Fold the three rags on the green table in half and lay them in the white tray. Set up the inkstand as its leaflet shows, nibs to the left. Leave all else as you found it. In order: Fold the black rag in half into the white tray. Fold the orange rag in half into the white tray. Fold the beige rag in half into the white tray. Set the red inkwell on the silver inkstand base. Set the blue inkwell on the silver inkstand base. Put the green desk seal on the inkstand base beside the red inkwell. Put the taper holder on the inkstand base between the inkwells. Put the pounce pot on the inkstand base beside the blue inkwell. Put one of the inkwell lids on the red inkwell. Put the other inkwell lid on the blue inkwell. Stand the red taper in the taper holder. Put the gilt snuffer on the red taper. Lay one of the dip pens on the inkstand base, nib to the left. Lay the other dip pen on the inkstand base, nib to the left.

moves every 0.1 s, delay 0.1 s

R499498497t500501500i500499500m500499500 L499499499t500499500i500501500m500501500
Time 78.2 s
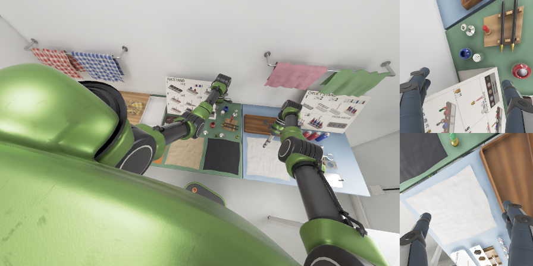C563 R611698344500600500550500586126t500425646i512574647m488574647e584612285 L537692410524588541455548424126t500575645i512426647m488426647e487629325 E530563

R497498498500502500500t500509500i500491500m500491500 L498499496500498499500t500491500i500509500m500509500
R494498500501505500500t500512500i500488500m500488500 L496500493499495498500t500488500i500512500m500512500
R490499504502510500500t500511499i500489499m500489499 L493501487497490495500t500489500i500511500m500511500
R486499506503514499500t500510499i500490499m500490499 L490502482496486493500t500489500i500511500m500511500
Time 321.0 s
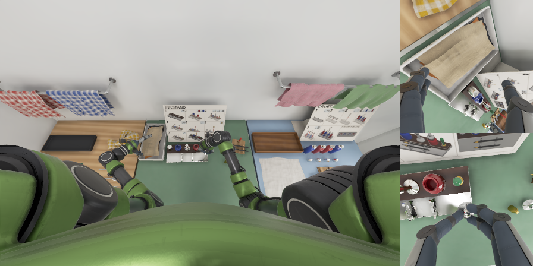C563 R507713325500600500600500500004t500487645i512509647m488507646e553654243 L406707334532583546553444563126t500575645i512426647m488426647e444654244 E500563

R466493521
R472497521
R478503520
R486508516
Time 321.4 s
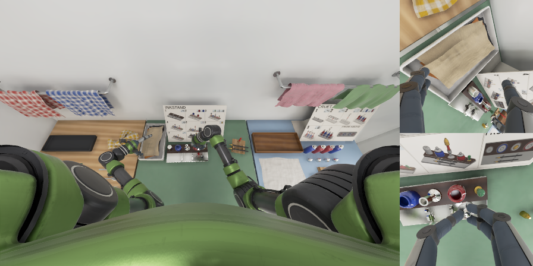C563 R495711333500600500600500500004t500487645i512509647m488507646e549654254 L406707334532583546553444563126t500575645i512426647m488426647e445654243 E500563

R490510512
R495510506
R498509502
hold
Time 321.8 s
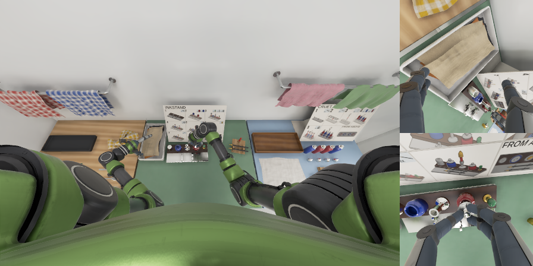C563 R491715337500600500600500500004t500487645i512509647m488507646e546653259 L406707334532583546553444563126t500575645i512426647m488426647e445654243 E500563

hold
hold
R501501499
hold
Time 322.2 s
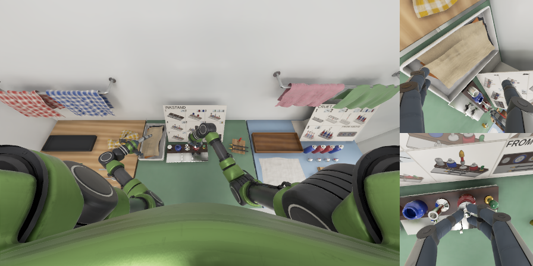C563 R491716338500600500600500500004t500487645i512509647m488507646e546653260 L406707334532583546553444563126t500575645i512426647m488426647e445654243 E500563

R501503499
R501504500
R501505500
R501505500
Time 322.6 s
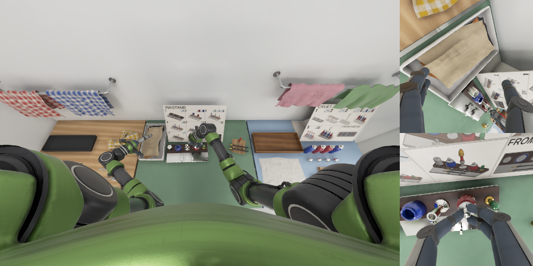C563 R491717338500600500600500500004t500487645i512509647m488507646e546653260 L406707334532583546553444563126t500575645i512426647m488426647e445654243 E500563

R501505499
R501504499
R501504498
hold
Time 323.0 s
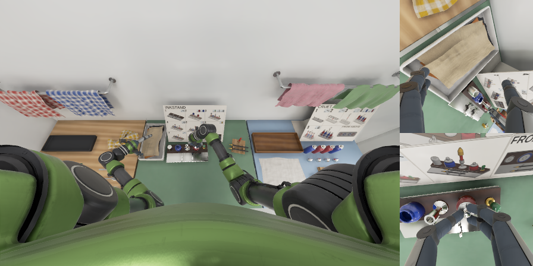C563 R491719338500600500600500500004t500487645i512509647m488507646e545652260 L406707334532583546553444563126t500575645i512426647m488426647e445654243 E500563

hold
R501501499
hold
hold
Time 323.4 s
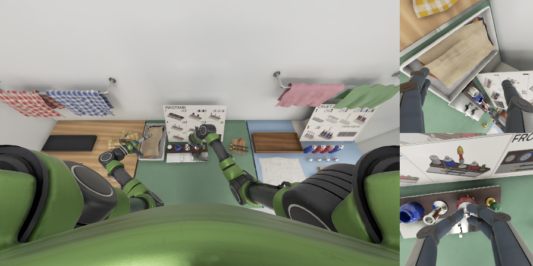C563 R491720338500600500600500500004t500487645i512509646m488507646e545652260 L406707334532583546553444563126t500575645i512426647m488426647e444654244 E500563

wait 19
Rt500503499i500497499m500499500
Rt500501500i500499500m500499500
Rt500499500i500501500m500501500
Rt500498500i500503500m500503500
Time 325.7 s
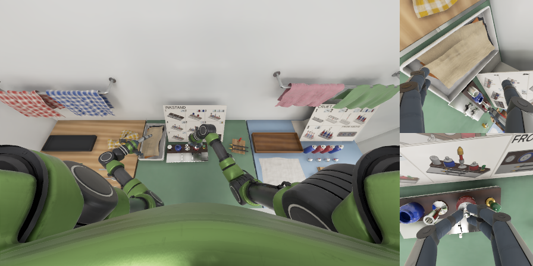C563 R491720338500600500600500500004t500486645i512509646m488507646e545652260 L406707334532583546553444563126t500575645i512426647m488426647e445654244 E500563

Rt500497500i500504500m500504500
Rt500495500i500506500m500507500
Ri500509501m500510501
R500499499t500498500
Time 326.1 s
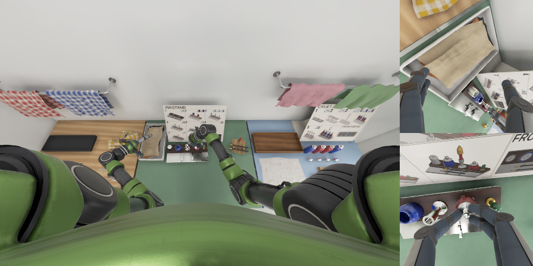C563 R491720338500600500600500500013t500482645i512513646m488512646e545652260 L406707334532583546553444563126t500575645i512426647m488426647e445654243 E500563

Ri500504500m500504500
Ri500501500m500501500
hold
Ri500499500
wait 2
R501495499
R502490498
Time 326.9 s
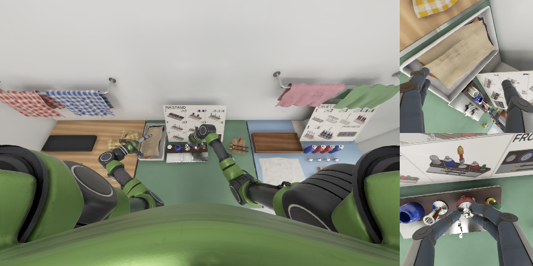C563 R491720338500600500600500500020t500481645i512518647m488518647e545652260 L406707334532583546553444563126t500575645i512426647m488426647e445654243 E500563

R506484496
R510482493
R509486494
hold
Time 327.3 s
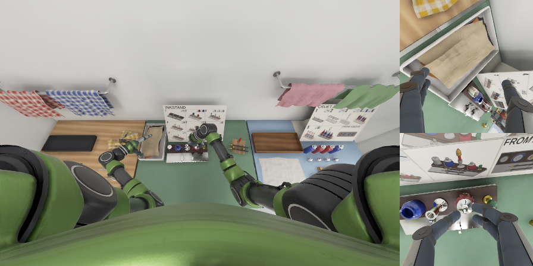C563 R492716337500600500600500500020t500481645i512518647m488518647e546653258 L406707334532583546553444563126t500575645i512426647m488426647e445654243 E500563

hold
R501499499
hold
R503499498t500499500i500502500m500502500
R514497491500501500500
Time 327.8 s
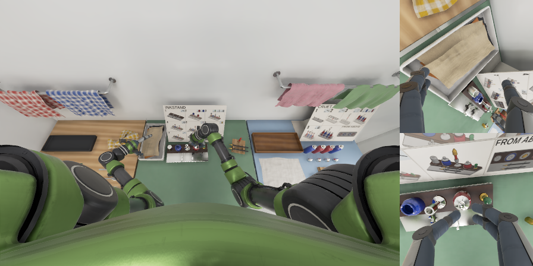C563 R494714336500600500600500500020t500481645i512518647m488518647e547653257 L406707334532583546553444563126t500575645i512426647m488426647e445654243 E500563

R527495483
R541497480500504500500t500499500
R548501480500506500500
R551505482500508500500
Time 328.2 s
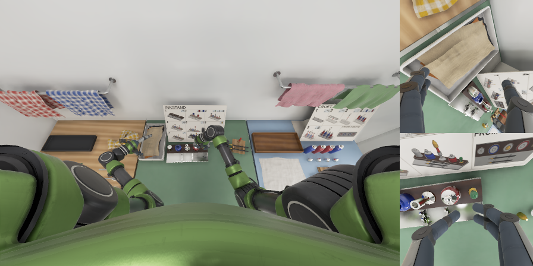C563 R503713331500600500600500497023t500480645i512520647m488520647e550654251 L406707334532583546553444563126t500575645i512426647m488426647e445654243 E500563

R552506483500509500500
R552507484500509500500
R552507484500509500500
R551507483500508500500
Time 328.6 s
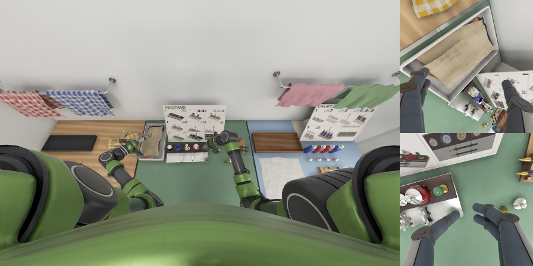C563 R520715326499600500599501487023t500479645i512520647m488520647e554654240 L406707334532583546553444563126t500575645i512426647m488426647e444654244 E500563

R551507483500508499500
R551507483500508499500
R550507483500508499500
R546509485
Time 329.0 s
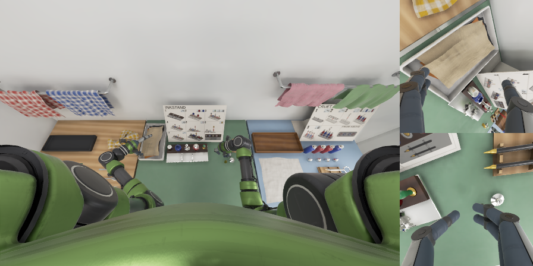C563 R538718320499600500597501477023t500479645i512520647m488520647e552653231 L406707334532583546553444563126t500575645i512426647m488426647e444654244 E500563

R541512487
R535515490500501499500
R529516492
R520516495
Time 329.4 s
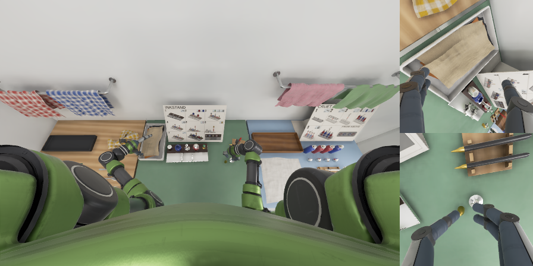C563 R552722316499600501596501473023t500479645i512520647m488520647e549653229 L406707334532583546553444563126t500575645i512426647m488426647e444654244 E500563

R512514497
hold
R502504499
hold
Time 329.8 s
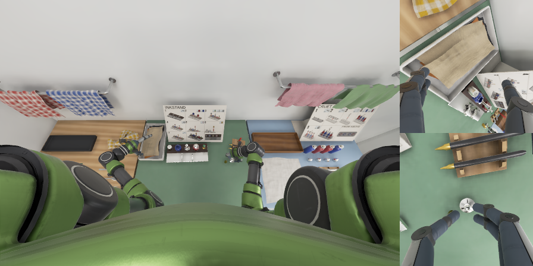C563 R556726315499600500596501473023t500479645i512520647m488520647e548653230 L406707334532583546553444563126t500575645i512426647m488426647e444654244 E500563

hold
hold
R500504500
R500509500
R500513500
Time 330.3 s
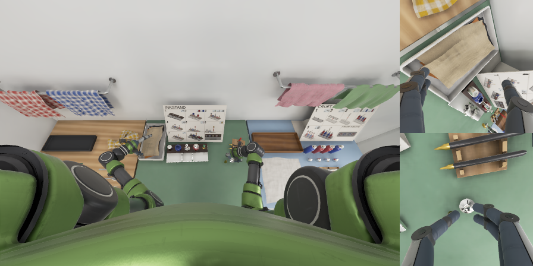C563 R556727316500600500596501473023t500479645i512520647m488520647e548653230 L406707334532583546553444563126t500575645i512426647m488426647e444654244 E500563

R499514499
R500510499
R500505499
hold
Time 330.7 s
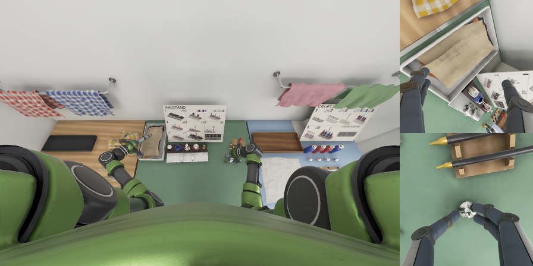C563 R556731316500600500596501473023t500479645i512520647m488520647e549653231 L406707334532583546553444563126t500575645i512426647m488426647e444654244 E500563

hold
Rt500504500i500496500m500496500
Rt500505500i500495500m500495500
Ri500495500m500495500
Rt500505500i500495500m500495500
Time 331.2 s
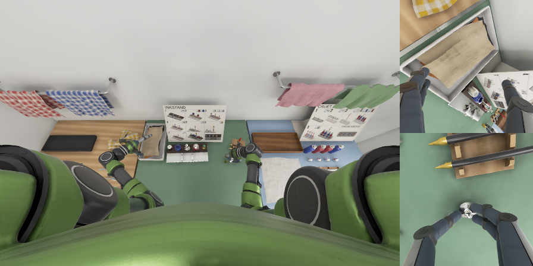C563 R556731316500600500596501473016t500483645i512516647m488516647e549653231 L406707334532583546553444563126t500575645i512426647m488426647e444654244 E500563

Rt500505500i500495500m500495500
Rt500505500i500495500m500495500
Rt500505500i500495500m500495500
Rt500499500i500495500m500495500
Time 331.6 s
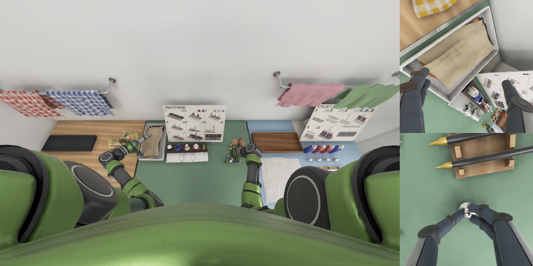C563 R556731316500600500596501473006t500488646i512511647m488511647e549653231 L406707334532583546553444563126t500575645i512426647m488426647e444654244 E500563

Rt500499500i500494500m500497500
Rt500504499i500498499m500498499
Rt500508497i500497498m500497498
hold
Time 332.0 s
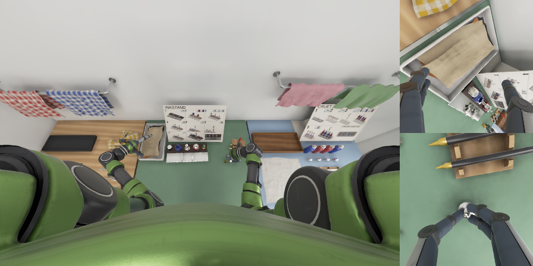C563 R556731316500600500596500473005t500488646i512509647m488509647e549653231 L406707334532583546553444563126t500575645i512426647m488426647e444654244 E500563

hold
Ri500496499m500496499
Rt500505499
hold
hold
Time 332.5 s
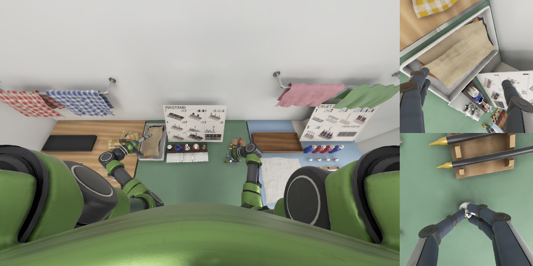C563 R556731316500600500596500473003t500489645i512510647m488510647e549653231 L406707334532583546553444563126t500575645i512426647m488426647e444654244 E500563

hold
R500497499
R500492499
R498483500
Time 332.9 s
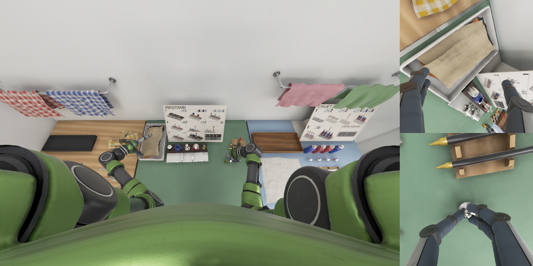C563 R556731316500600500596500473003t500489646i512510647m488510647e549653231 L406707334532583546553444563126t500575645i512426647m488426647e444654244 E500563

R495476501
R489470502
R482468503500499500500
R471473505500496500500
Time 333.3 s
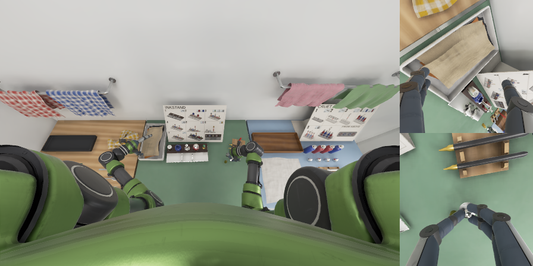C563 R554724316500600500596500473003t500489646i512510647m488510647e548653229 L406707334532583546553444563126t500575645i512426647m488426647e444654244 E500563

R460481505500493500500
R451488506500490501500
R447491506500489501500
R446492506500488501500
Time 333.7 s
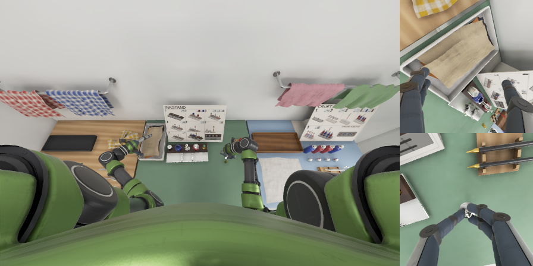C563 R542717318500600500598500480003t500489646i512510647m488510647e551653229 L406707334532583546553444563126t500575645i512426647m488426647e444654244 E500563

R445493505500488501500
R445494505500489501500
R445494505501491501500
R445496505500494501500
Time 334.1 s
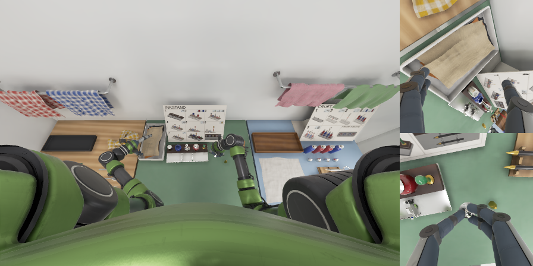C563 R523714321500600500600500494003t500489646i512510647m488510647e554654234 L406707334532583546553444563126t500575645i512426647m488426647e444654244 E500563

R445496505
R445497505
R445497504
R445497504
